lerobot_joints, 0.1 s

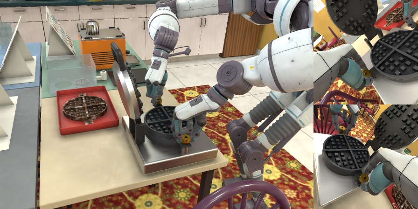R joints 108 22 -91 108 58 -57 36, 633 189 114, -2 0 -100, 54 84 -1, 10, tips 20 36 153, 25 77 155, 9 56 79. L joints 24 105 -21 129 45 -36 66, 562 451 116, 0 1 -100, -100 1 0, 11, tips 28 -37 153, 24 -79 154, 8 -56 79. Torso joints 397. Camera 750 1134 640, -11 -86 -50, -99 10 4
{"right_j1.pos": 107.8, "right_j2.pos": 22.0, "right_j3.pos": -91.1, "right_j4.pos": 107.8, "right_j5.pos": 57.6, "right_j6.pos": -56.5, "right_j7.pos": 35.7, "right_grip.pos": 8, "right_thumb_x.pos": 19.8, "right_thumb_y.pos": 36.4, "right_thumb_z.pos": 153.0, "right_index_x.pos": 24.6, "right_index_y.pos": 77.5, "right_index_z.pos": 154.6, "right_middle_x.pos": 8.8, "right_middle_y.pos": 56.1, "right_middle_z.pos": 78.6, "left_j1.pos": 24.0, "left_j2.pos": 105.0, "left_j3.pos": -21.0, "left_j4.pos": 128.6, "left_j5.pos": 45.0, "left_j6.pos": -35.5, "left_j7.pos": 65.6, "left_grip.pos": 9, "left_thumb_x.pos": 28.2, "left_thumb_y.pos": -36.8, "left_thumb_z.pos": 152.6, "left_index_x.pos": 24.1, "left_index_y.pos": -79.4, "left_index_z.pos": 154.2, "left_middle_x.pos": 8.5, "left_middle_y.pos": -55.9, "left_middle_z.pos": 78.9, "t1.pos": 397.4}

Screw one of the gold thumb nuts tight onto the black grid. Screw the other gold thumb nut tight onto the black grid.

{"right_j1.pos": 107.8, "right_j2.pos": 21.9, "right_j3.pos": -91.1, "right_j4.pos": 108.0, "right_j5.pos": 57.8, "right_j6.pos": -56.5, "right_j7.pos": 35.7, "right_grip.pos": 0, "right_thumb_x.pos": 29.1, "right_thumb_y.pos": 65.4, "right_thumb_z.pos": 143.4, "right_index_x.pos": 28.5, "right_index_y.pos": 51.4, "right_index_z.pos": 144.1, "right_middle_x.pos": 8.8, "right_middle_y.pos": 56.1, "right_middle_z.pos": 78.5, "left_j1.pos": 17.8, "left_j2.pos": 112.4, "left_j3.pos": -20.2, "left_j4.pos": 125.2, "left_j5.pos": 53.2, "left_j6.pos": -18.7, "left_j7.pos": 51.6, "left_grip.pos": 0, "left_thumb_x.pos": 24.7, "left_thumb_y.pos": -62.4, "left_thumb_z.pos": 143.6, "left_index_x.pos": 28.3, "left_index_y.pos": -52.5, "left_index_z.pos": 144.2, "left_middle_x.pos": 8.5, "left_middle_y.pos": -56.0, "left_middle_z.pos": 78.9, "t1.pos": 397.3}
